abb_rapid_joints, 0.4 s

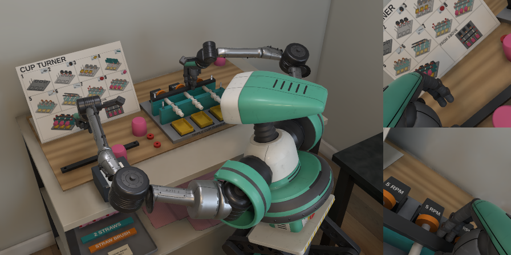R joints 148 61 -113 108 -104 81 -106, 596 -285 117, 5 5 -100, 89 -46 2, 19, tips 14 24 125, 24 57 127, 6 58 125, -10 43 56, -22 42 51. L joints 133 47 -99 80 103 -64 2, 670 194 134, 2 -1 -100, -85 52 -2, 35, tips 15 -22 125, 23 -72 126, 7 -73 126, -10 -40 66, -21 -39 60. Torso joints 109. Base. Camera -291 976 1064, 46 -65 -61, -82 -57 -1
T_ROB_R: MoveAbsJ [148.3,61.4,-113.3,108.0,-104.3,80.7,-106.4], vmax, fine, tool0;
T_ROB_R: g_MoveTo 19.0;
T_ROB_R: Set_thumb [14.1,23.7,125.3];
T_ROB_R: Set_index [24.3,57.1,126.9];
T_ROB_R: Set_middle [6.3,58.4,125.4];
T_ROB_R: Set_ring [-9.9,43.2,56.0];
T_ROB_R: Set_little [-21.8,41.6,50.6];
T_ROB_L: MoveAbsJ [132.5,47.1,-98.5,80.3,103.2,-63.7,2.1], vmax, fine, tool0;
T_ROB_L: g_MoveTo 35.4;
T_ROB_L: Set_thumb [14.7,-21.8,124.8];
T_ROB_L: Set_index [23.3,-71.9,126.1];
T_ROB_L: Set_middle [6.6,-72.7,125.6];
T_ROB_L: Set_ring [-9.8,-40.5,66.0];
T_ROB_L: Set_little [-21.3,-38.9,59.6];
Set_torso [109.4];
Set_base [0.0,0.0,0.0];

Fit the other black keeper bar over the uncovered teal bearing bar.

T_ROB_R: MoveAbsJ [151.7,61.0,-110.1,103.8,-99.4,84.5,-114.3], vmax, fine, tool0;
T_ROB_R: g_MoveTo 38.4;
T_ROB_R: Set_thumb [15.0,17.1,125.2];
T_ROB_R: Set_index [23.8,73.4,125.9];
T_ROB_R: Set_middle [6.4,71.3,125.5];
T_ROB_R: Set_ring [-9.9,40.2,60.0];
T_ROB_R: Set_little [-21.8,40.6,53.6];
T_ROB_L: MoveAbsJ [128.8,49.3,-104.9,89.9,91.4,-52.3,18.4], vmax, fine, tool0;
T_ROB_L: g_MoveTo 35.8;
T_ROB_L: Set_thumb [14.9,-21.6,124.8];
T_ROB_L: Set_index [23.3,-72.0,126.0];
T_ROB_L: Set_middle [6.5,-73.0,125.6];
T_ROB_L: Set_little [-20.8,-39.0,59.4];
Set_torso [111.6];
Set_base [0.0,-0.1,0.0];
